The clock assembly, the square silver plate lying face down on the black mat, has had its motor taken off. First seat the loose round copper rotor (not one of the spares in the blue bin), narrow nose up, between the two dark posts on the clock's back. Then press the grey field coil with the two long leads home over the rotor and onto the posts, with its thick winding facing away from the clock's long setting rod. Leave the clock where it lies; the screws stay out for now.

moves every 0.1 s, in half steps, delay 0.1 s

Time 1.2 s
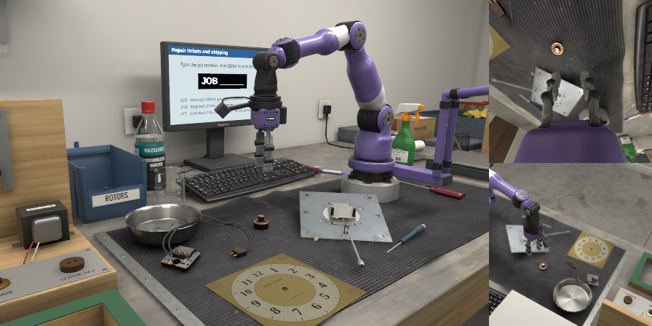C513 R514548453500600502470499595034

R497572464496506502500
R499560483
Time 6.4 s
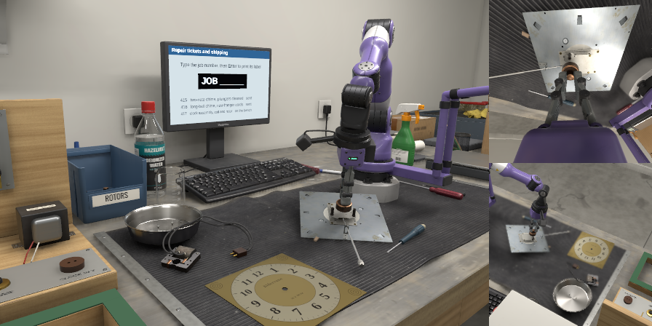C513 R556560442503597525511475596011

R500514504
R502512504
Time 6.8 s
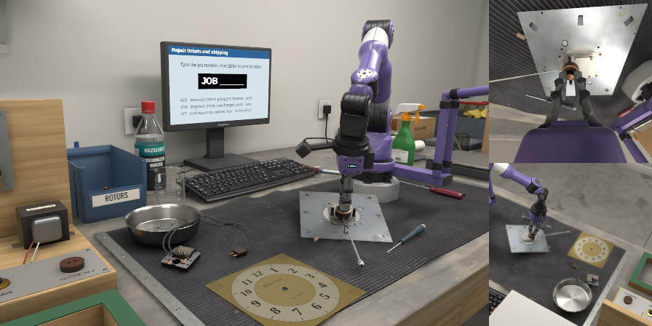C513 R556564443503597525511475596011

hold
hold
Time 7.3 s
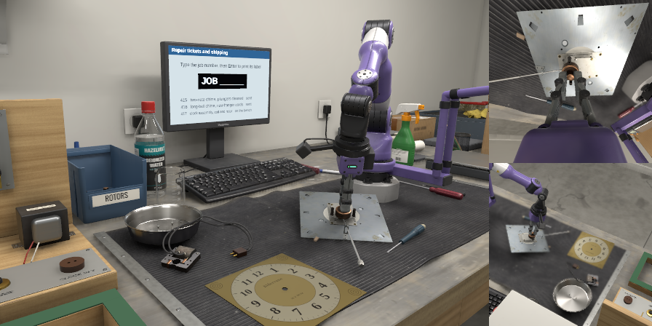C513 R556564443503597525511475596011

hold
hold
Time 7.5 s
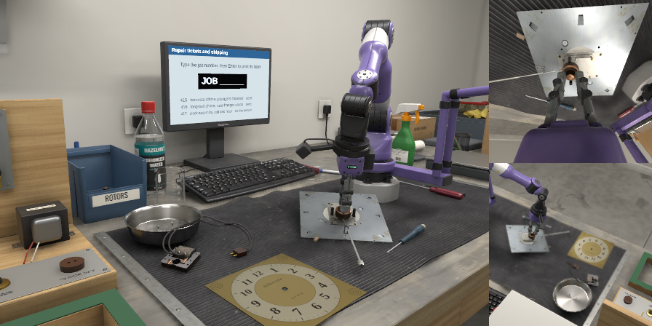C513 R556564443503597525511475596025

hold
R500500500
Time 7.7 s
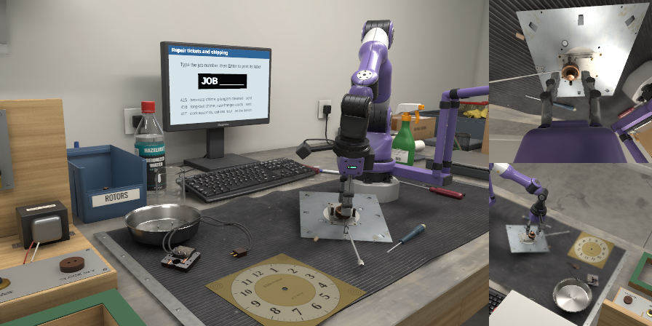C513 R556564443503597524511475596036

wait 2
R498476495500500500514
R492452486498496501500
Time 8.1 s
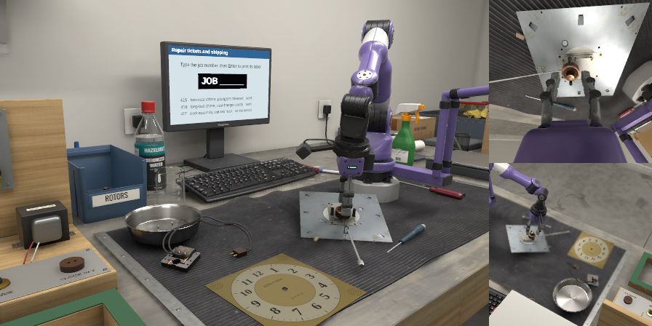C513 R556563443503597525511475596036

R469444475490484502500
R445448466485470505500
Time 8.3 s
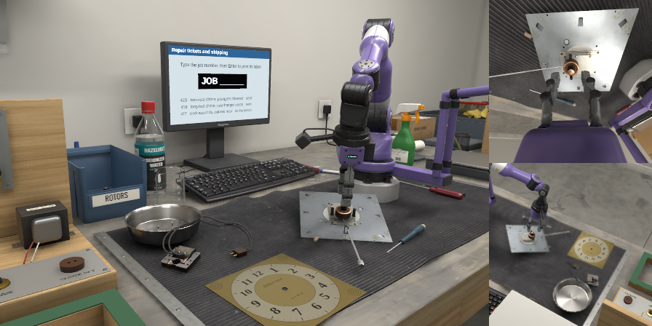C513 R554557441502597523508477597036

R426466463481460506500
R415488464478452510500
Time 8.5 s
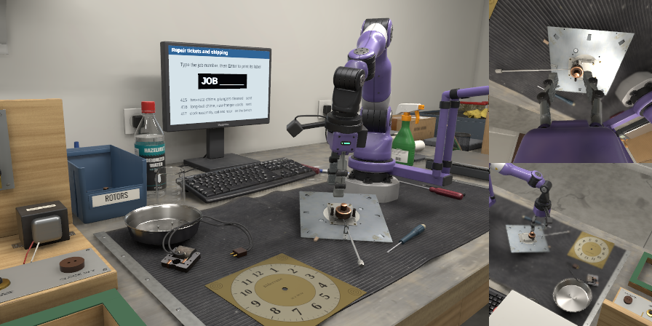C513 R547552437498599516496484599050

R413500467475448513500
R415502468475448518500
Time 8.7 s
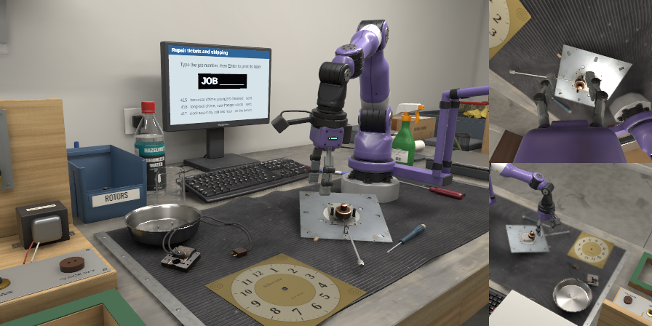C513 R538551433492599507478492597050

R420502468477450521500
R421502470478450523500
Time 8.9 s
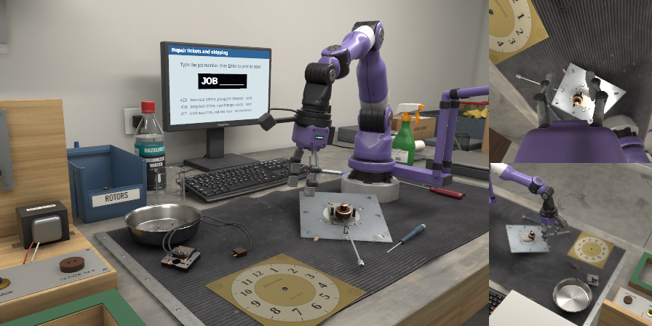C513 R529552430486599496460498592050

R421500470478450525500
R420500468480450529500
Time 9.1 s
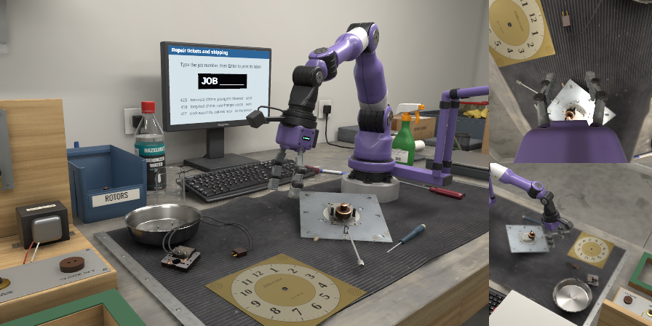C513 R520552427479597485444501583050

R417502467484450532500
R414504466486452533500
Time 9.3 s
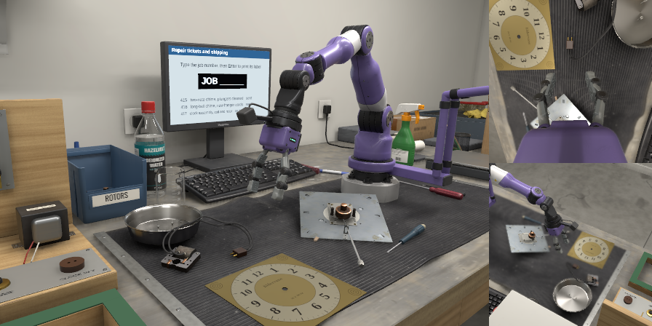C513 R511552423473593474429500571050

R411514464486458533500
R414528460489464529500
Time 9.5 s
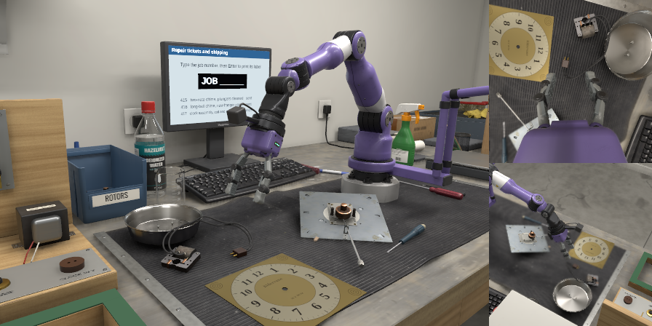C513 R502553419468588464419494558050

R427544461493474523500
R441552463496484515500
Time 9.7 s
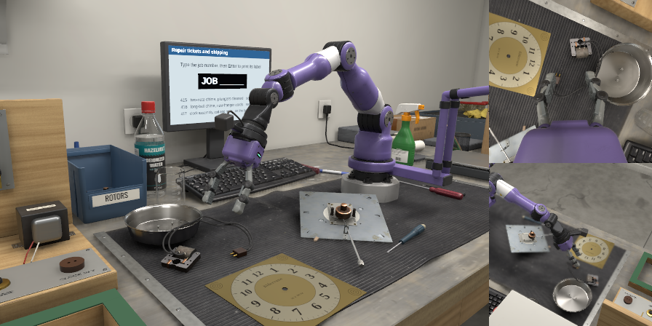C513 R493556415465583458413488548050

R458550471
R473540479
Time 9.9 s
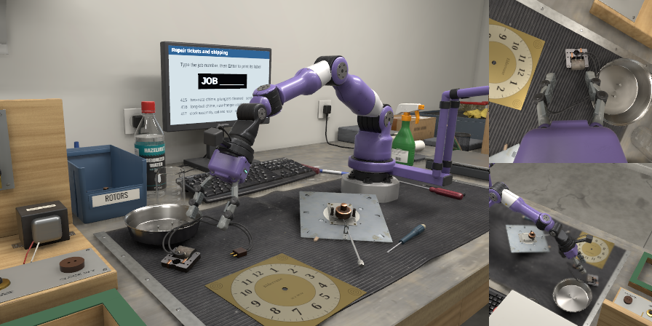C513 R487562411464582455411484543050

R486522489
hold
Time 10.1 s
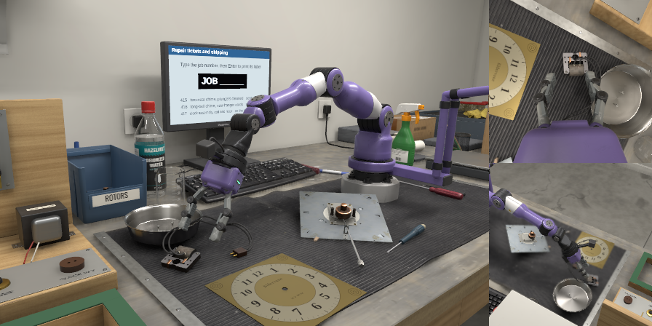C513 R485566409464582455411484543050

hold
hold
R491510495
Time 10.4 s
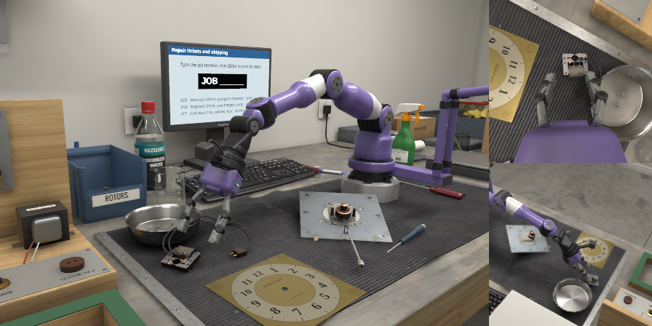C513 R485566409463581455411484544050

R483520492500498500500
R485524491
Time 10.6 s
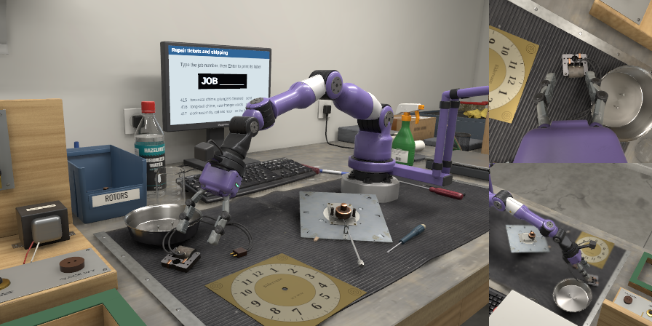C513 R484567409463581455411484544050

R489520490
R493516490
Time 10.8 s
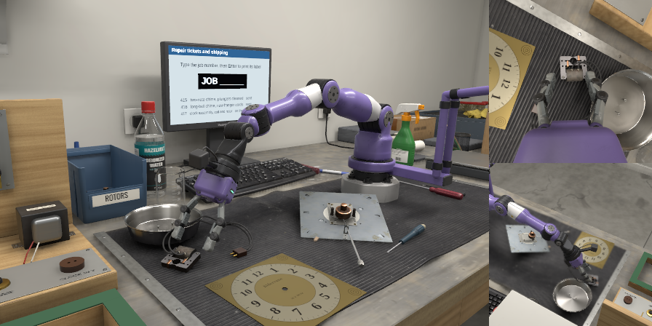C513 R482570408464581455411484543050

R495510494
R497506497
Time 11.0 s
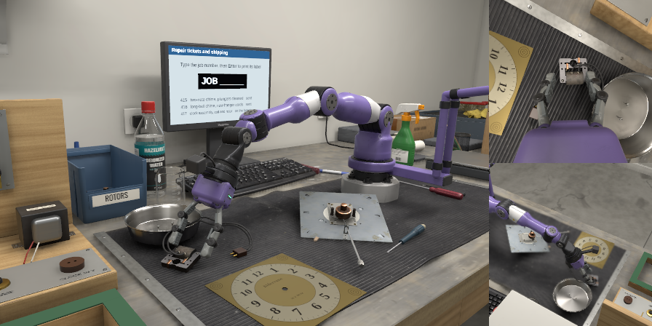C513 R481572407464581455411484543050

hold
R500500500
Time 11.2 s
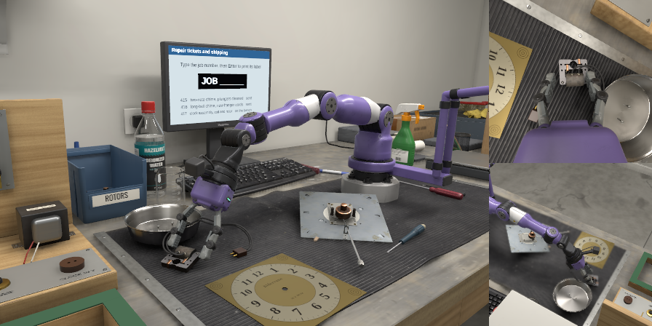C513 R481572406464581455411484543050

hold
R500500500498500501486
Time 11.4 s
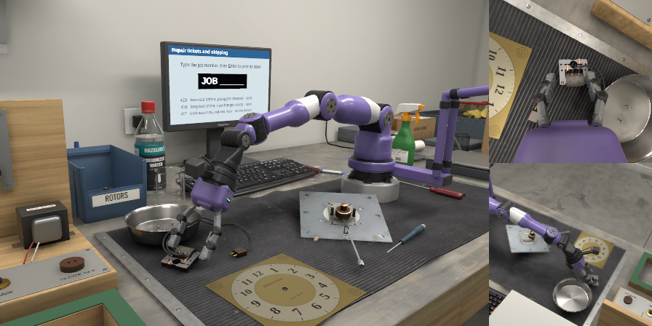C513 R481572406464581455411484543050

R500500500
hold
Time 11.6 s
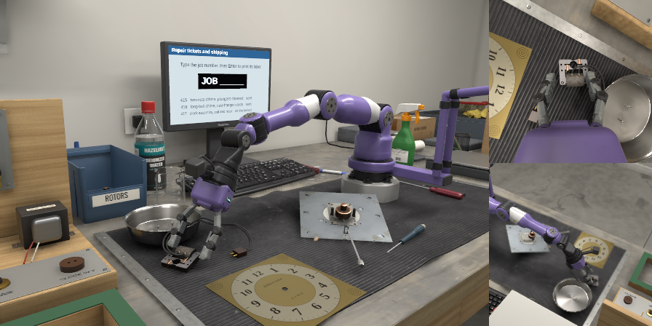C513 R481572406463581454411484543050

hold
hold
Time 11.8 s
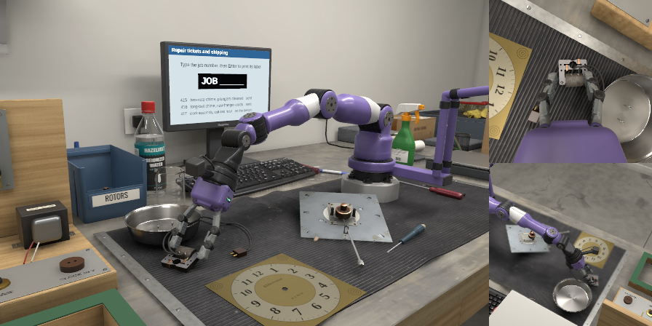C513 R481572406463581454411484543042

hold
R500502500502500499492
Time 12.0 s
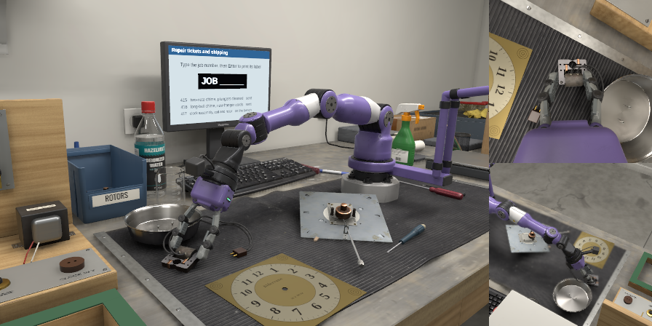C513 R481572406463581454411484543041

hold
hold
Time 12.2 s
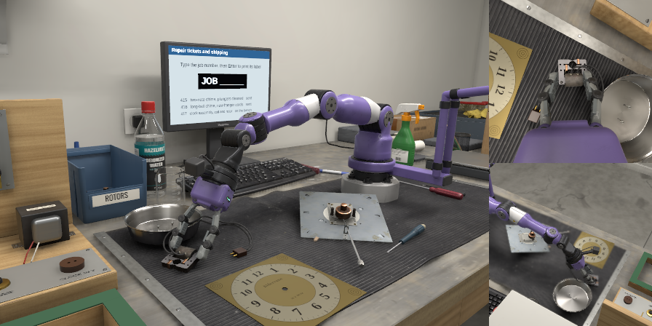C513 R481572406464581454411484543041

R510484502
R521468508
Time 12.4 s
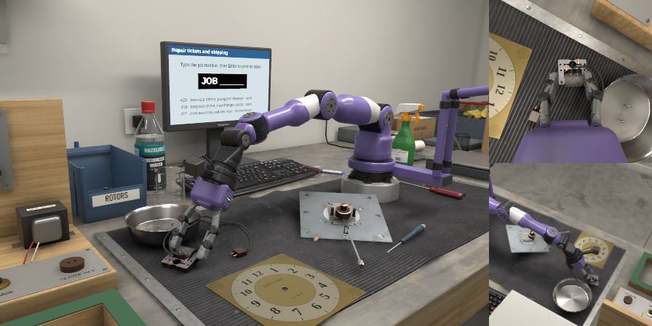C513 R481572406464581454411484543041

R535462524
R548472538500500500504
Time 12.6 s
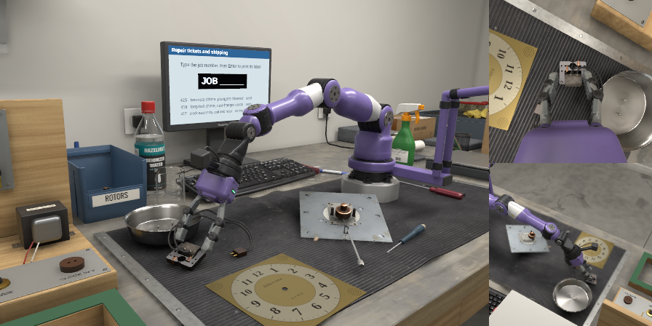C513 R484568408463581454411484543042

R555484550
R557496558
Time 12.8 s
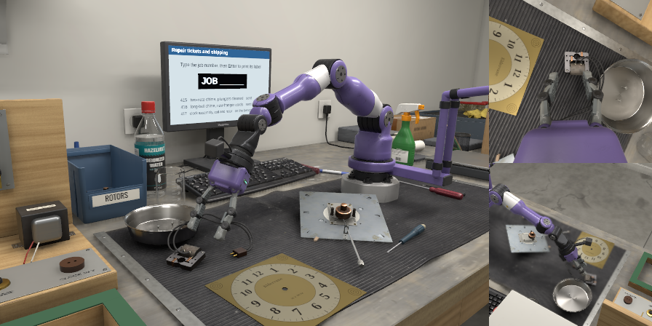C513 R490565413463581454411484543041

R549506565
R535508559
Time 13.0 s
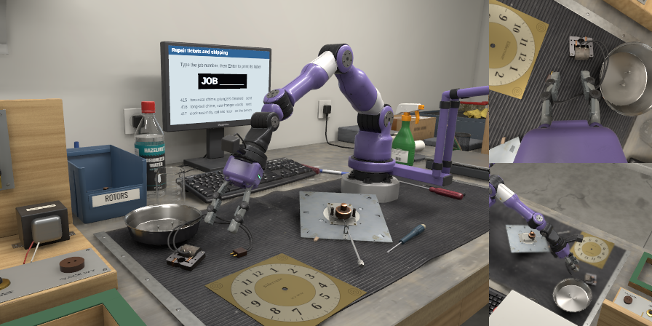C513 R496565419463580454411484543036

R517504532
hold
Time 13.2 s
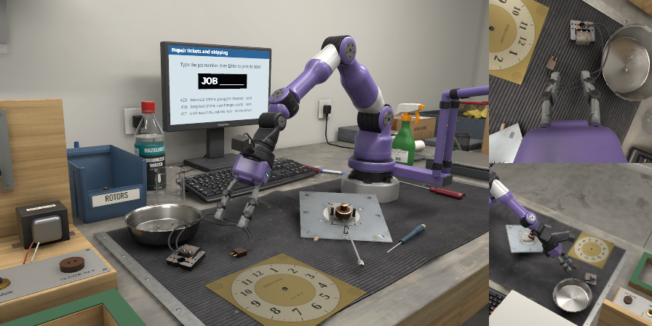C513 R499566425463581454411484543036

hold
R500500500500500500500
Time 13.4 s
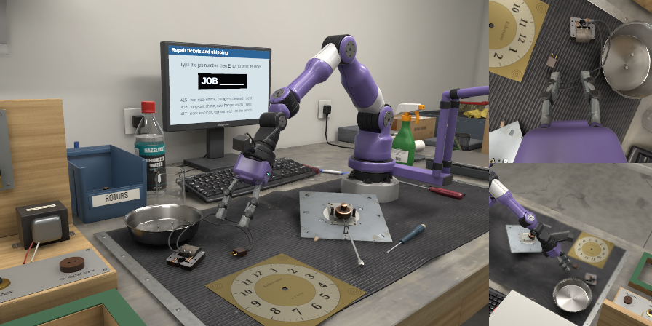C513 R499566425463581454411484543036

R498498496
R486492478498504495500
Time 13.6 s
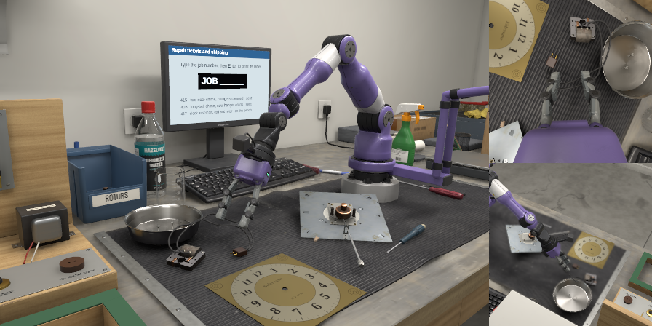C513 R499566425463581454411484543036

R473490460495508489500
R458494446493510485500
